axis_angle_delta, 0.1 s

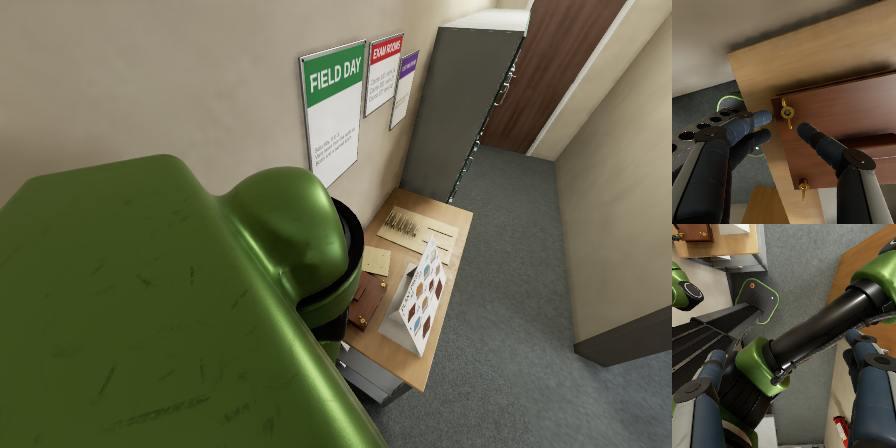R 236 -246 1627, 1 0 -100, 60 -80 1, 126, tips 0 -75 146, 12 74 147, -12 74 147. L 241 471 911, -11 1 -99, 96 25 -10, 27, tips 0 23 145, 12 -22 147, -12 -21 146. Base. Head 66 46. Camera 66 73 1827, 28 64 -72, 91 -41 0

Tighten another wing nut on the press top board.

right position: 0.0 0.0 0.0
left position: 0.0 0.0 -0.9; rotation: 0.02 0.08 -1.00 0.8; gripper: 1.9; thumb: 0.0 -0.5 0.0; index: 0.0 0.6 0.0; middle: 0.0 0.5 0.0
base: 0.0 0.0 0.0
